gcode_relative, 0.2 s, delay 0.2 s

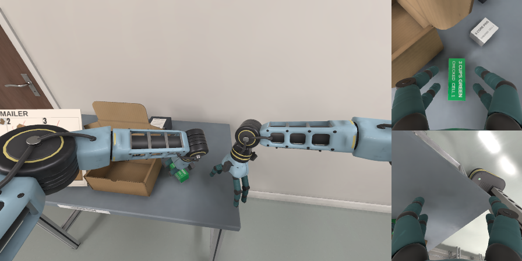R 430 -168 877, -8 19 -98, -92 -38 0, 112, tips 19 -66 131, 19 66 131, -19 66 131, -19 -66 131. L 548 -2 878, 43 25 -87, 50 -86 0, 63, tips 19 40 131, 19 -40 131, -19 -40 131, -19 40 131. Base. Head -8 36. Camera 141 -14 1346, 80 -12 -59, -14 -99 0

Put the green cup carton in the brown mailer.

T2 G91 G1 X-0.4 Y0.8 Z-19.4 A0.0 B0.0 C0.2 S52.7
T2 M100 (thumb) 0.0 -2.0 0.0
T2 M100 (index) 0.0 2.0 0.0
T2 M100 (middle) 0.0 2.0 0.0
T2 M100 (ring) 0.0 -2.0 0.0
